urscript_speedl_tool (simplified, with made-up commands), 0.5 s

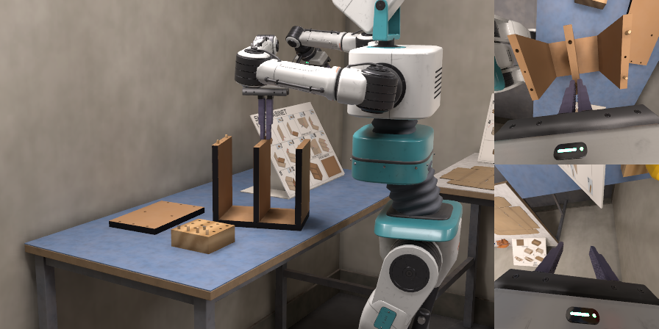R 315 279 2755, 55 71 44, -63 -1 78, 66. L 54 360 2108, 0 100 0, -97 0 22, 6. Base. Camera 605, 0 21 98, 100 0 0

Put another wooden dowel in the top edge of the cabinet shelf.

right: speedl(in_tool([0.000, 0.000, 0.000, 0.00, 0.00, 0.00]), a=5)
right: rq_move(124)
left: speedl(in_tool([0.001, 0.000, -0.003, 0.00, 0.00, 0.00]), a=5)
left: rq_move(219)
set_base([0.000, 0.000, 0.000])
